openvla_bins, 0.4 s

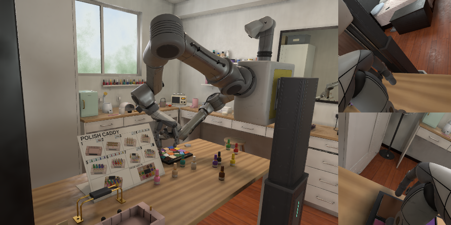R -97 267 1510, -22 97 8, -66 -21 72, 28, tips 15 21 122, 18 82 124, 7 49 67, -11 46 61. L -11 134 965, -1 98 19, -100 -3 8, 33, tips 13 -17 134, 17 -85 136, 7 -47 80, -11 -43 71. Base. Camera 579, 3 -98 -19

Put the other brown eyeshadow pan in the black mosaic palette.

128 128 128 128 128 128 93 128 125 128 128 128 128 128 128 128 128 128 128 128 128 128 128 128 128 83 128 128 128 128 128 128 128 128 128 128 128 128 128 128 128
